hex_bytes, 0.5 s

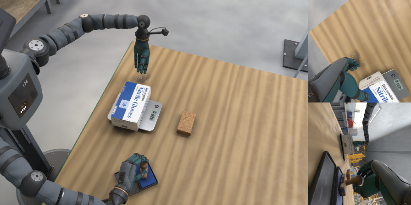R -19 1027 483, 70 51 50, -24 -49 84, 27, tips 16 27 124, 21 69 126, 3 69 125, -12 63 122, -28 65 109. L -30 990 961, -14 60 -79, -11 -80 -59, 86, tips 15 4 124, 21 -97 126, 4 -97 125, -13 -97 122, -27 -98 105. Camera 1101, 2 79 61, 100 -2 0

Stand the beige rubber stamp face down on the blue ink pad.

7FF7FF8068008008007957FD7668028018878028098A88038008C48008008C580080080080080080080018F800800800800800800800800800800800800800800800
